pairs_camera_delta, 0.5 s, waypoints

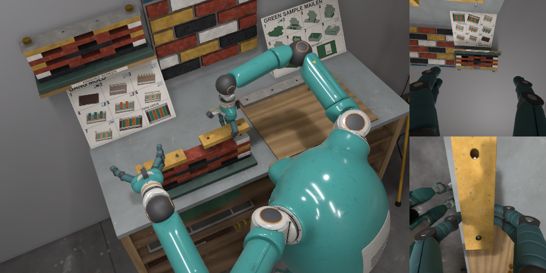R 97 -27 1607, 10 64 76, -40 -67 62, 49, tips 0 -33 145, 12 33 147, -12 33 146. L -200 70 1235, -37 -49 79, -91 37 -20, 126, tips 0 75 145, 12 -74 147, -12 -74 147. Base. Camera 1421, -10 -65 -76

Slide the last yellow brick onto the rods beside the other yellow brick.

R: position x=+3 y=+21 z=+26 rotation rx=+0.0 ry=+0.1 rz=+0.5 grip=-14 thumb thumb_x=+0 thumb_y=+35 thumb_z=-14 index index_x=+0 index_y=-29 index_z=-9 middle middle_x=+0 middle_y=-28 middle_z=-9 | L: position x=+0 y=+0 z=+0 rotation rx=-0.1 ry=+0.2 rz=+0.2 | base forward=+0 left=+0 turn_left=+0.0
